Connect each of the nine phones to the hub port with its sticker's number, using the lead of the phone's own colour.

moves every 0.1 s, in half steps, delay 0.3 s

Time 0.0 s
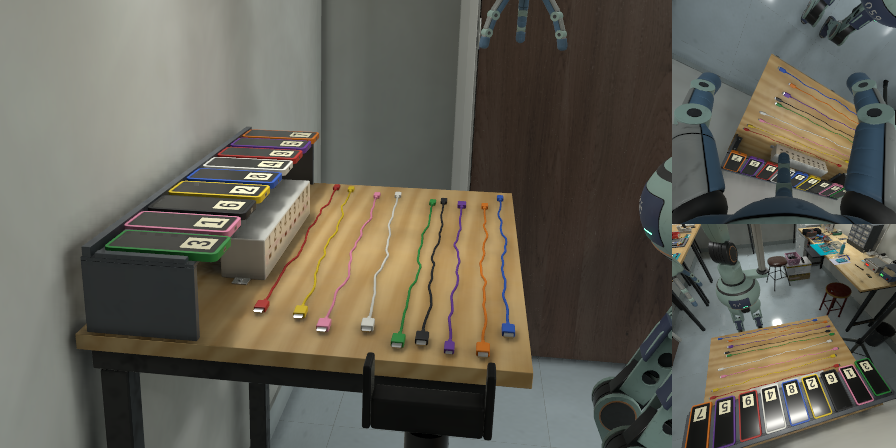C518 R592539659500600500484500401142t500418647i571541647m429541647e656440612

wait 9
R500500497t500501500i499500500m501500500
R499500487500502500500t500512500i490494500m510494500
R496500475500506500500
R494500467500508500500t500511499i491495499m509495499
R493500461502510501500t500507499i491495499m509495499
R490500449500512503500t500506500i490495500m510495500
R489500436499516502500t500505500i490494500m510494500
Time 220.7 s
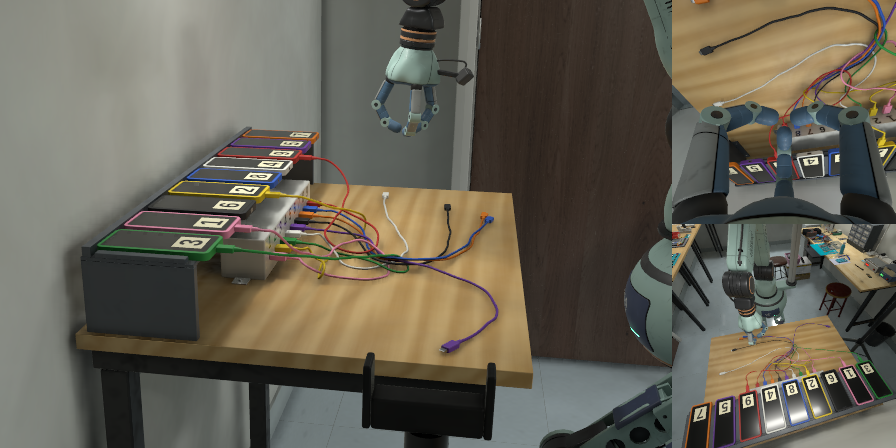C518 R535575609491599504418495442015t500485633i514508632m487508632e609471572

R537532548500536497500
R540538548500536497500
R543542547500536497500
R541544546500536497500
R536542540500530497500
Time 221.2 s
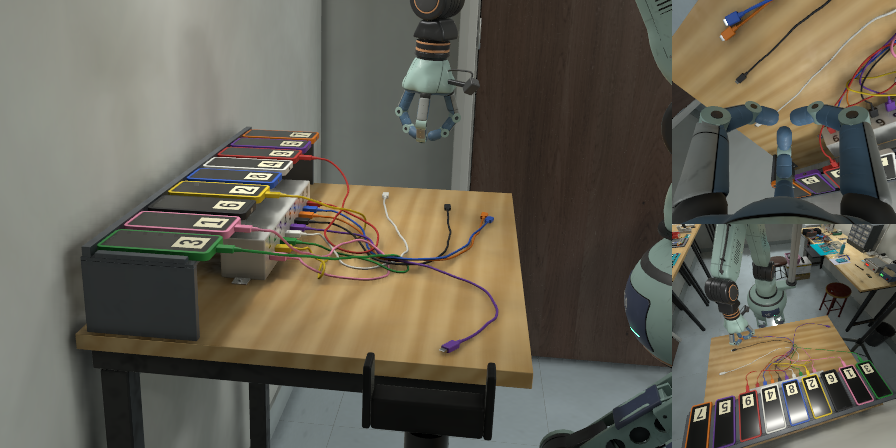C518 R544582624495600506403497475015t500485633i514508632m487508632e607473577

R527538534501524498500
R522538525501518498500
R516534516501510498500
R507520507
hold
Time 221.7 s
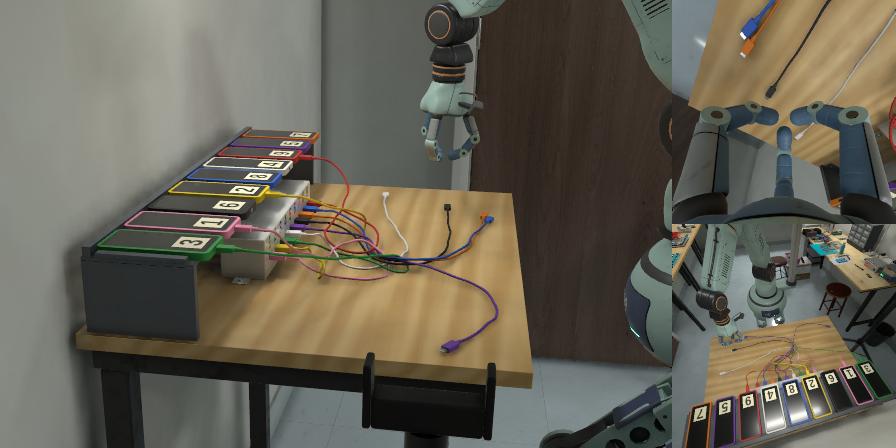C518 R555593636499600505400499505015t500485633i514508632m487508632e604476584

R500500500
hold
R500504500
R499518494
R498536489
R498548489
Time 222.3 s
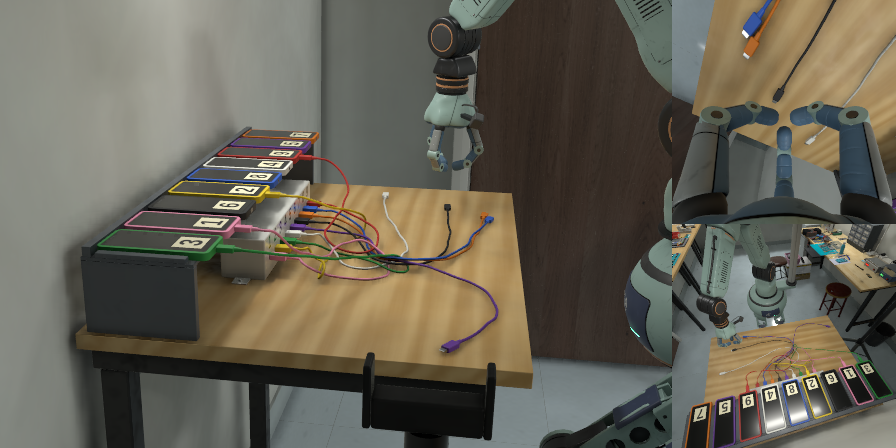C518 R557598638500600506400500509015t500485633i514508632m487508632e602478587

R498550489
R500548490
R499544494
R498536496
R498530499
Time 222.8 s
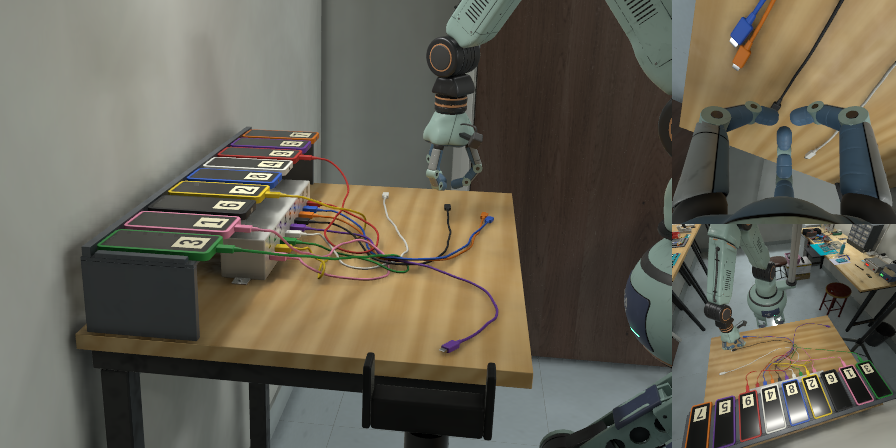C518 R557608635500600506400500509015t500485633i514508632m487508632e598481590

R500524500
R500520500
R500514500
R500512500
hold
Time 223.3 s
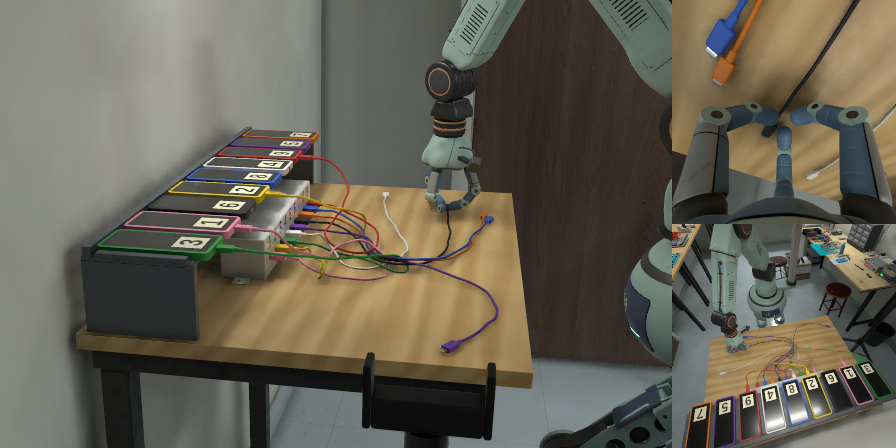C518 R556617635500600506400500509015t500485633i514508632m487508632e593485593

Ri500500501
Ri500499502
Rt500499501
Rt500504501i497498502m504497500
hold
Ri497498501
Rt500504500i497498501m504498500
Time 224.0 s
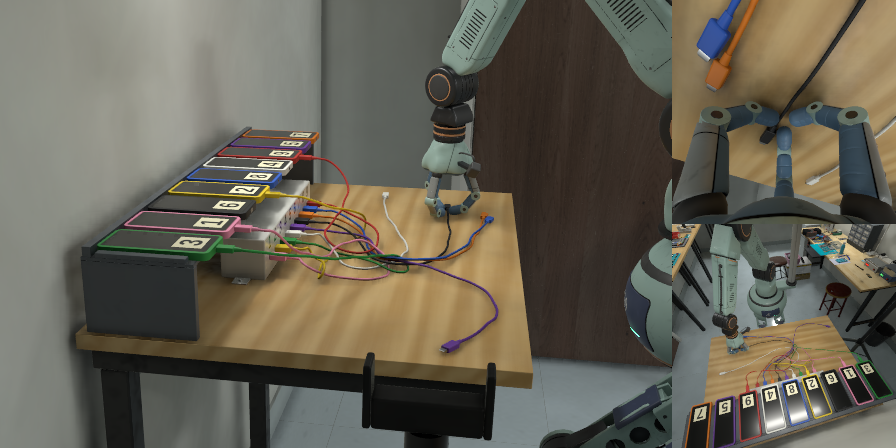C518 R556619634500600506400499509014t500485632i513508631m487508632e592486594

Ri497498501m504498500
Rt500504500i497498501m504498500
Rt500504500i496498501m504497500
Rt500499500i500500501m504497500
Rt500499500m505496500
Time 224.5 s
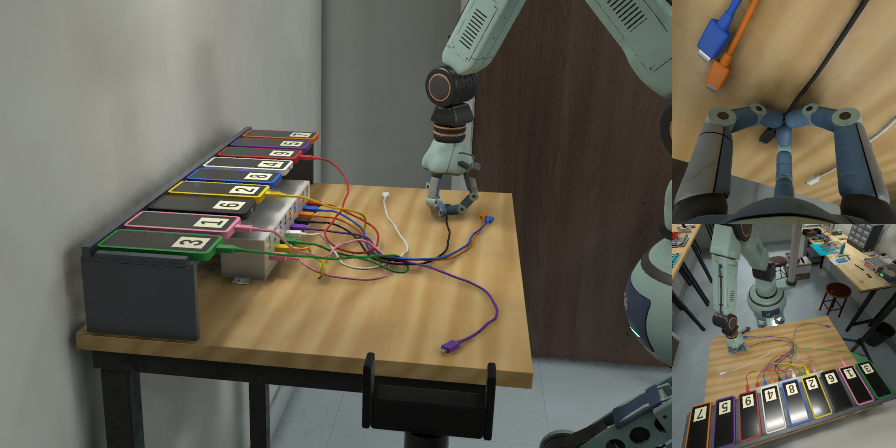C518 R556619634500600506400499509004t500490632i509505632m492505633e592486594

Rm505496499
Rm505496499
Rt500504498i495498497m505497496
Rt500510493i487493490m512492489
Rt500516488i481489482m519489480
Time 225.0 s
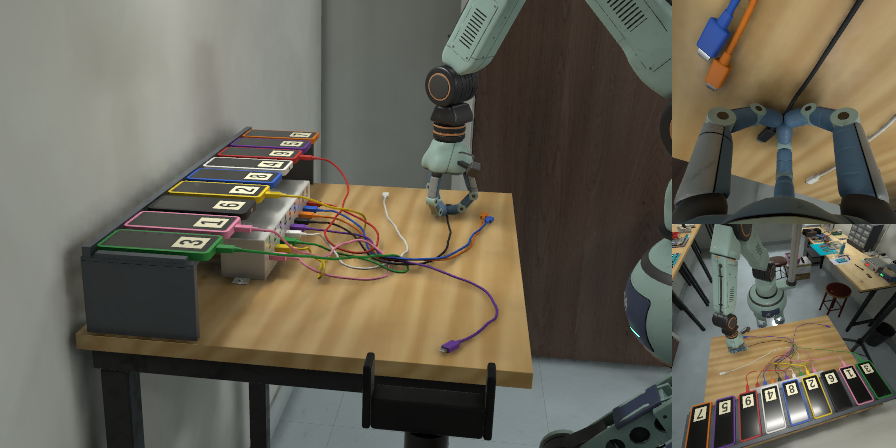C518 R556619635500600506400499509002t500489633i509505633m495503633e592486594

Rt500516488i481489481m520488479
hold
hold
hold
R500500500
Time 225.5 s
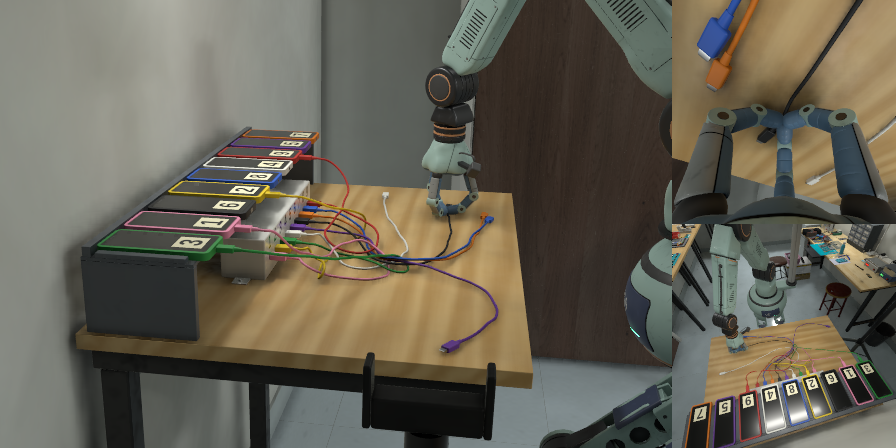C518 R556619635500600506400499509000t500490632i506504631m496503632e592486594

R500494500
R500484500
R501478498t500512491i485491487m516490485
R500472500t500509494i489494491m512492490
R500472500
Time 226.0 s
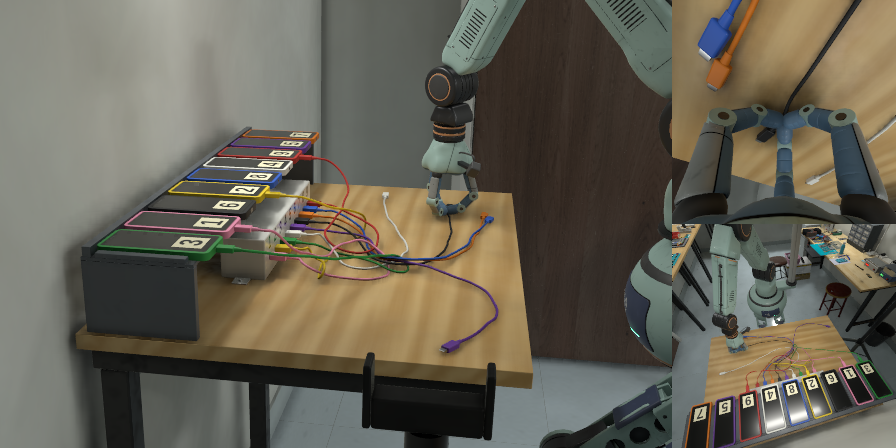C518 R556619635500600506400500509000t500491632i506504631m496503632e593486594

R500482500t500508495i491495493m511493491
Rm510493491
hold
hold
hold
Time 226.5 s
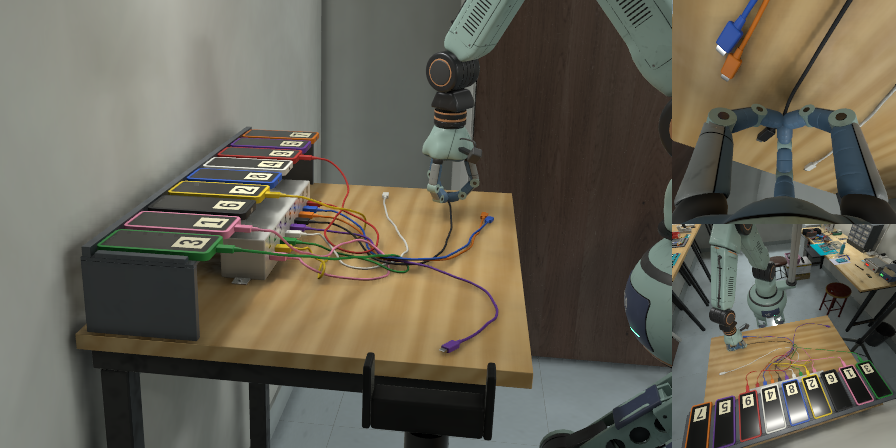C518 R556612634500600506400500509000t500490632i506504632m496503633e596483591

hold
R500486500500498500500
R498470499500494500500
R496460492500488500500
R492454484500482500500m511493491
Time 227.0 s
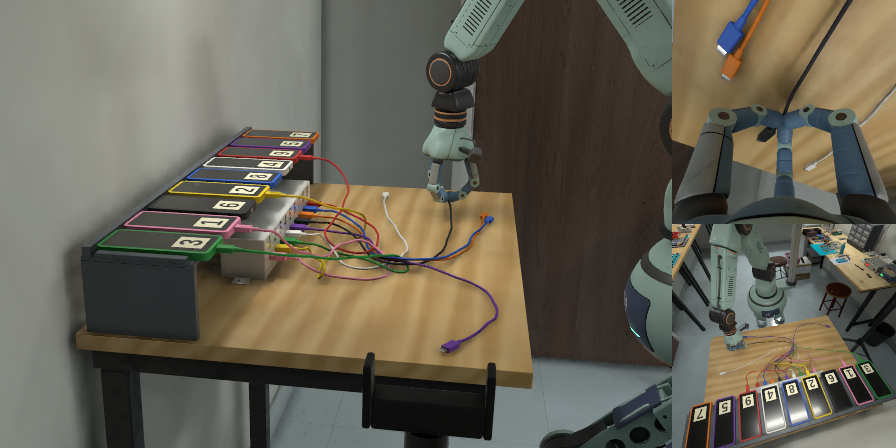C518 R556612634500600506400500509000t500490633i506504632m496503633e596483591

R482446473499474502500
R473440462497468500500
R471442455498464499500
R470446452499462502500
R469450451499462502500t500509494i490494492m512492490
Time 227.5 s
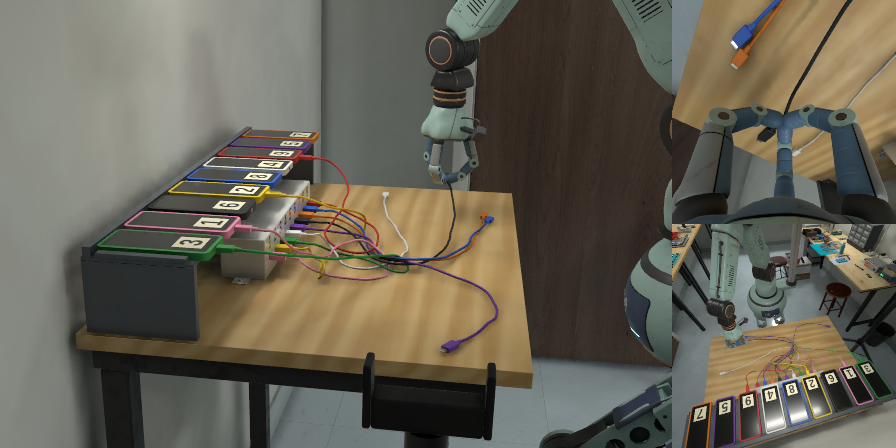C518 R554601631499600506400499495000t500490633i506504632m496503633e601477585

R469454451499464502500
R467460450499464502500
R468464448497462500500
R468468445497462500500
R466474444499462502500
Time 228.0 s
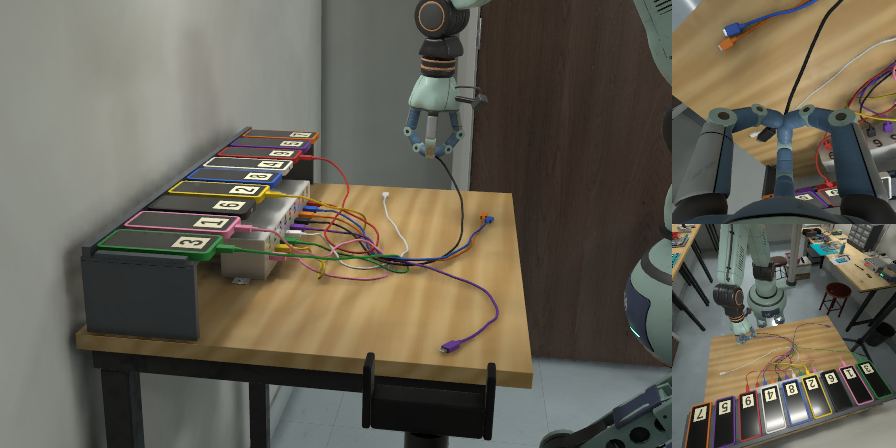C518 R546586618496600504408498461000t500490633i506504632m496504633e607472576

R467480443499462502500i489493491m512492489
R469484444497462500500t500510493
R467490443499462502500m513492489
R467494443499464502500i488493490m513491488
R468496441497464500500
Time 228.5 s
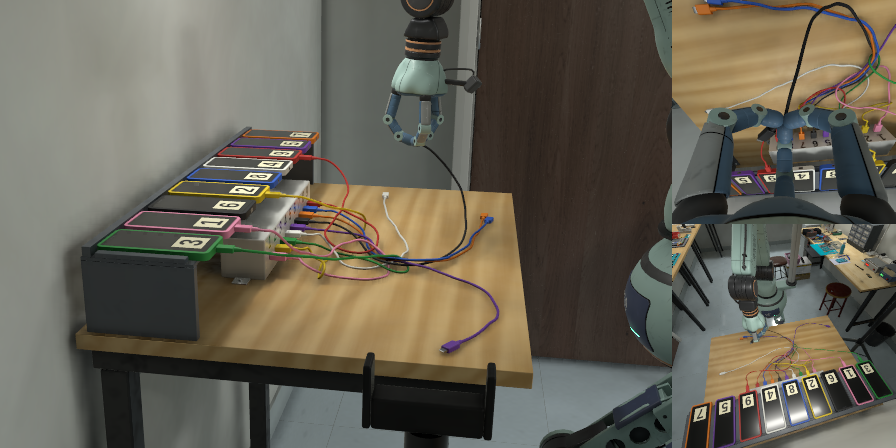C518 R537578603494600502428497431000t500490633i506504632m496504633e608471571

R467500440497462500500
R466504441499462502500
R466506441498462503500
R464508440498464503500
R463512442499464502500
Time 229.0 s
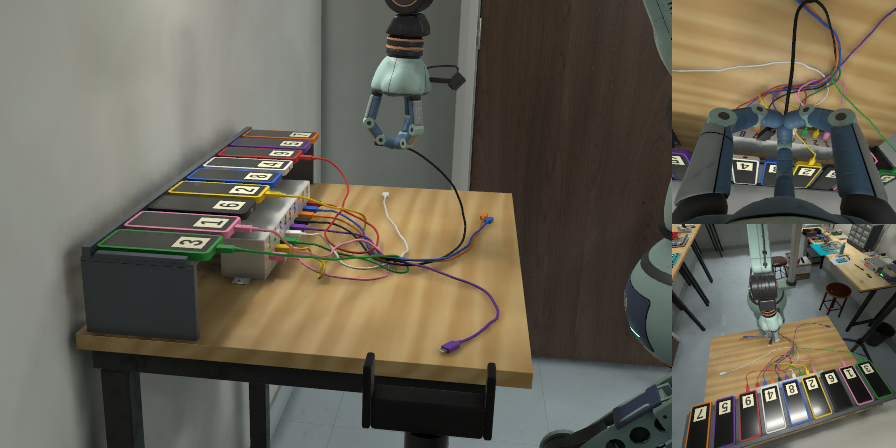C518 R528576586494600499457496410000t500490633i506504632m496503633e606472568

R460514442499462502500
R457516443499462502500
R457522443499464502500
R453526442497464500500
R447528443497462500500t500511492i487493489m514491487
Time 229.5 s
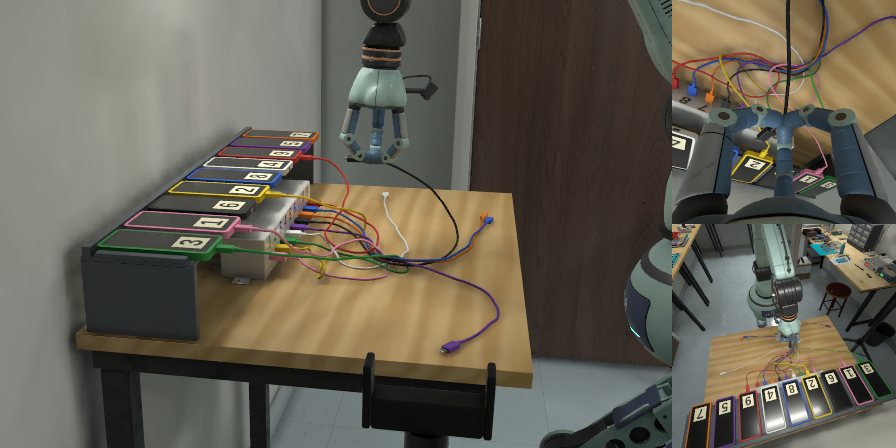C518 R517579570494600496492495400000t500490633i506504632m496503633e598475566

R445530446498464503500
R445530454498472503500t500512492i486492488m515490486
R447526465499480502500t500513490i484491486m517489484
R452520478t500515488i483490483m519488481
R460514491499498502500t500516488i482489482m520487480
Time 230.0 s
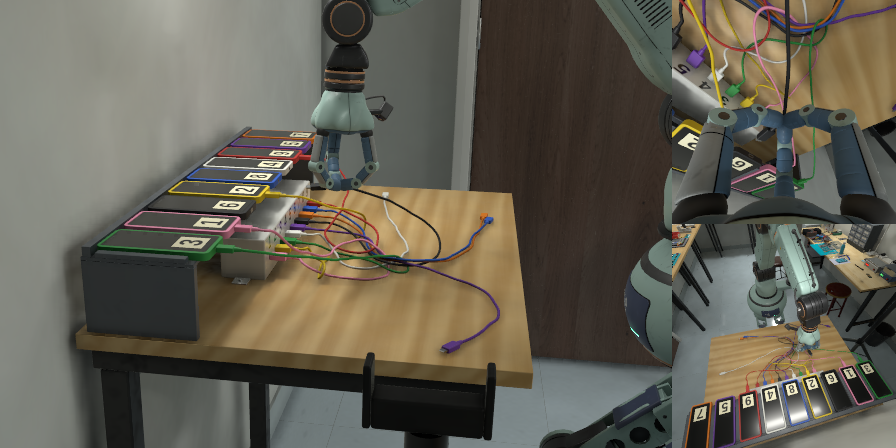C518 R504586554495600493527494404000t500491633i506504632m496503633e585484562

R468510500m520487479
R475508504t500516487i481489481
R483504503m521487478
hold
hold
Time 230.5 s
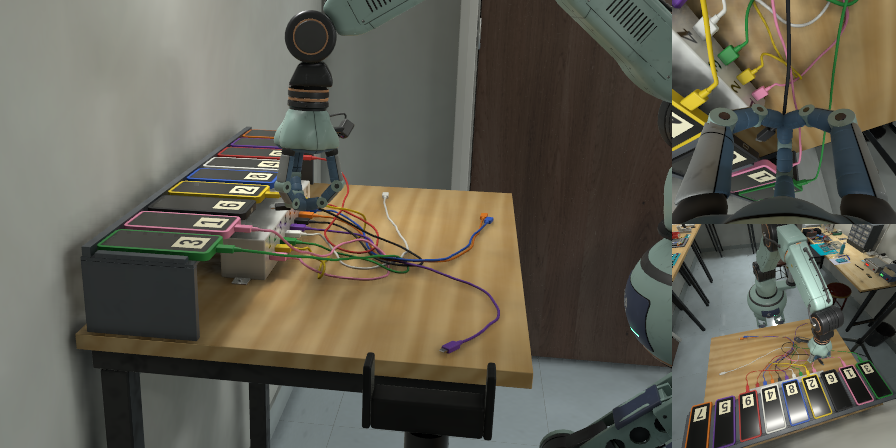C518 R492591548495600492536494407000t500491633i506504632m496504633e574494560

hold
hold
R496500499493496500500
R493498500484494498500
R490498500481496496500
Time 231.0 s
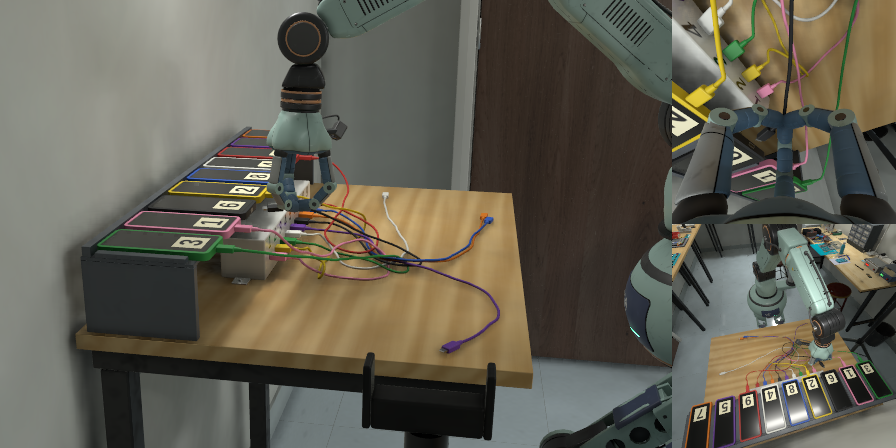C518 R490592549495599491535494407000t500491633i506504632m496504633e573496560

R490500500481496496500
R490500500
R493500500496498499500t500516487
R494500501
R493500503
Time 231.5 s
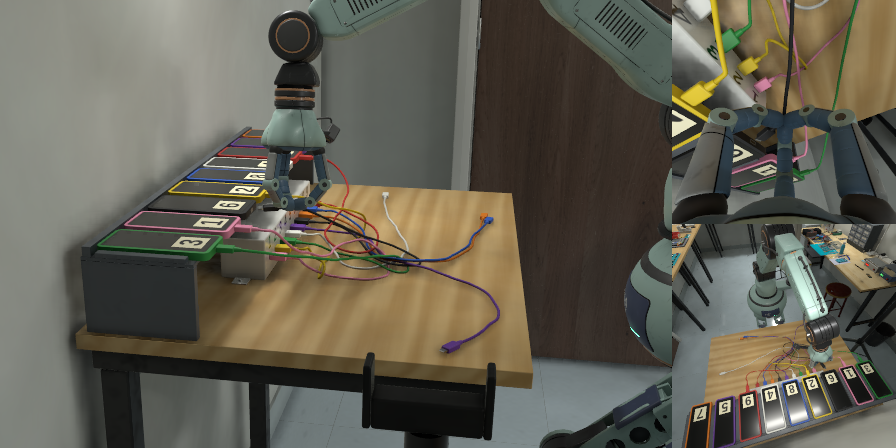C518 R488592548498598479538481410000t500491633i506504632m496504633e570498563

R493500503
R494500501500502500500
R498500496500510500500
R499500492500518503500
R497502490500522503500t500515488i482489482m520487480
